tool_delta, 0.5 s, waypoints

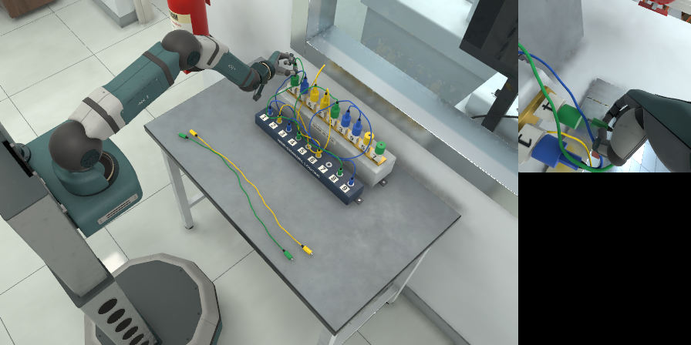R 122 1124 1219, 92 35 16, -15 -8 99, 3, tips 18 34 106, 18 58 108, 7 44 66. Base. Camera 2125, -1 82 57, 100 1 0

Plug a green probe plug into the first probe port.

R505491502501500500497t500502499i501496499m500500500 B500500500
